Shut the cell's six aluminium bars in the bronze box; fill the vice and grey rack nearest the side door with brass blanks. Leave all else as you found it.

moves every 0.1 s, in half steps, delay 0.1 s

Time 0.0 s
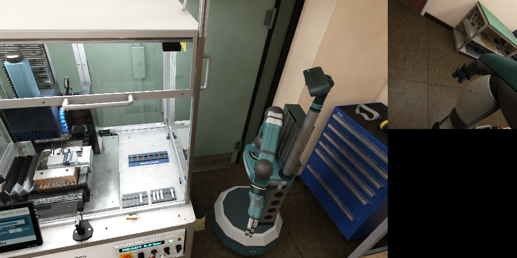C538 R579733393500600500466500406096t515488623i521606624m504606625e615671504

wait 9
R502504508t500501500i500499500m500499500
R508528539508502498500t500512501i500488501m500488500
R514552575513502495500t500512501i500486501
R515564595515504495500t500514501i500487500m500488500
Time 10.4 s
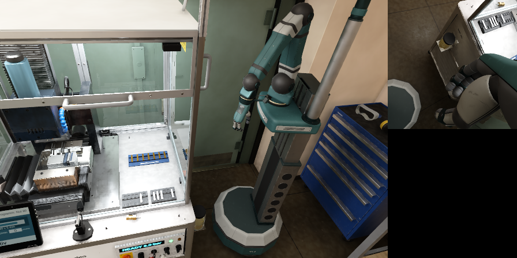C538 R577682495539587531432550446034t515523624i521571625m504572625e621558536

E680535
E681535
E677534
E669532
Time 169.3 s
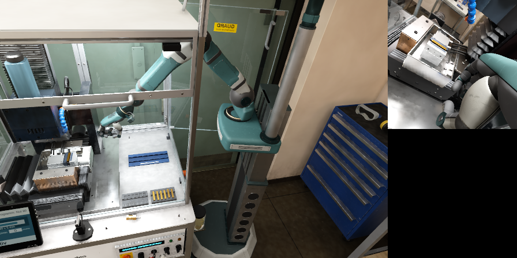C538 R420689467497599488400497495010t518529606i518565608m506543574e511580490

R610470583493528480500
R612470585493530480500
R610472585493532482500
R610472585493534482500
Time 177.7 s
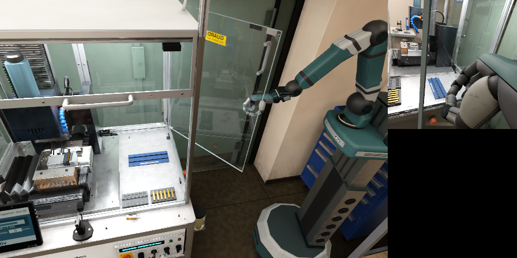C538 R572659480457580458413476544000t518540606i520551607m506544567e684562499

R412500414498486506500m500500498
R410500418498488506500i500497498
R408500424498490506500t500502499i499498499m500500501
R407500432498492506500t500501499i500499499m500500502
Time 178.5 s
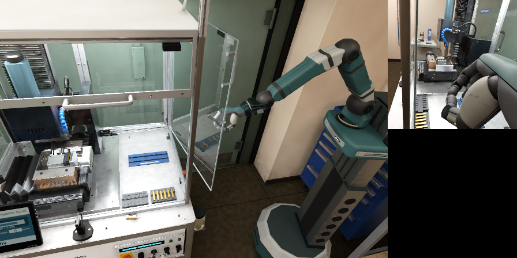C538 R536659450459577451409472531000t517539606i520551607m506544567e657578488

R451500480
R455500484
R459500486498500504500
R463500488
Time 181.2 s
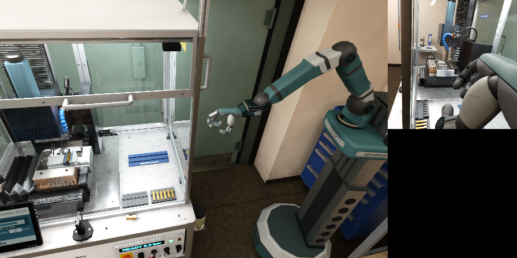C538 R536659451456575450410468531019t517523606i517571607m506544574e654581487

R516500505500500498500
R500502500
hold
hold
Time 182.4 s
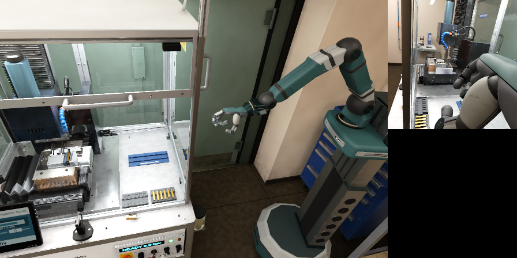C538 R540659452457575450410469531021t517522606i517572607m506544574e658577488

hold
hold
hold
hold
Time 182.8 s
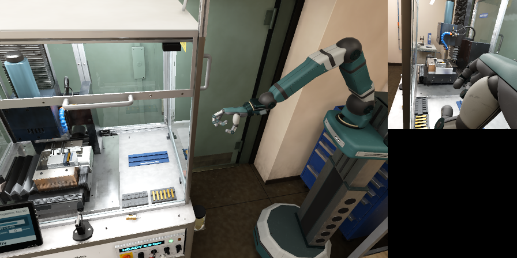C538 R540659452457575450410469531021t517522606i517572607m506544574e658577488

done
